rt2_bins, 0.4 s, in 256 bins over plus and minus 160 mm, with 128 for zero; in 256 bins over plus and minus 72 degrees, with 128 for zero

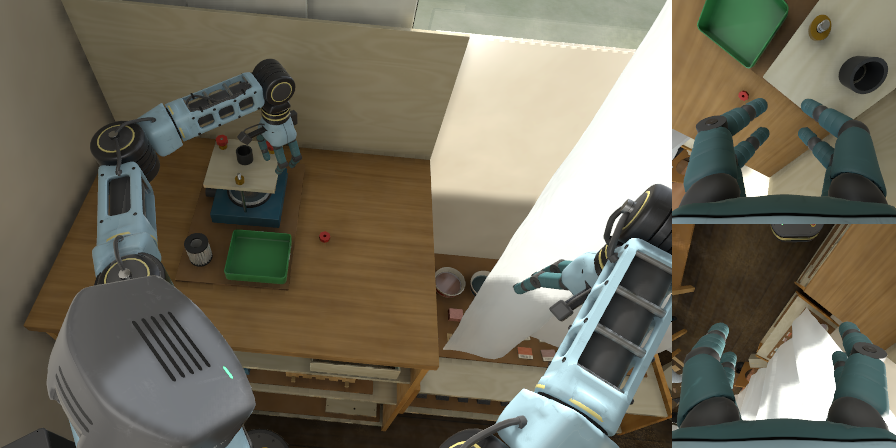R 559 -108 475, 0 0 -100, 0 100 0, 112, tips 19 -66 131, 19 66 131, -19 66 131, -19 -66 131. L 441 532 232, 0 -1 -100, -9 100 -1, 34, tips 18 25 131, 19 -25 131, -19 -25 131, -19 25 131. Base. Camera 137 -150 1052, 33 46 -82, 86 -51 5

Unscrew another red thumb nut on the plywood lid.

0 128 128 128 128 128 128 0 128 128 128 128 128 128 128 128 128 128 128 128 91 196 129 128 127 85 177 128 128 128 128 128 128 128 128 128 128 128 128 128 128 128
